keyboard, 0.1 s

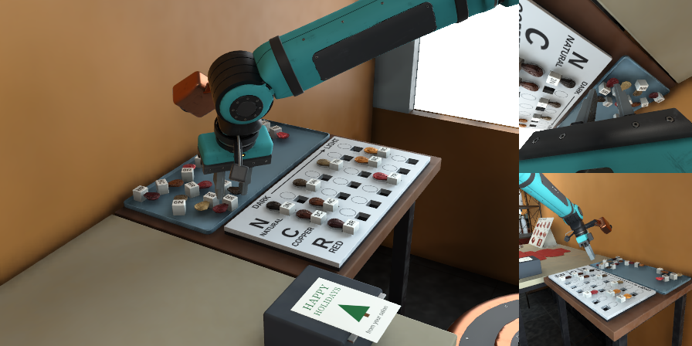R -63 520 942, -12 93 35, -95 -1 -30, 31. Base. Camera 589, -1 46 89, 100 3 0

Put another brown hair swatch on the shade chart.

> a18 f2 w6 k1 e4
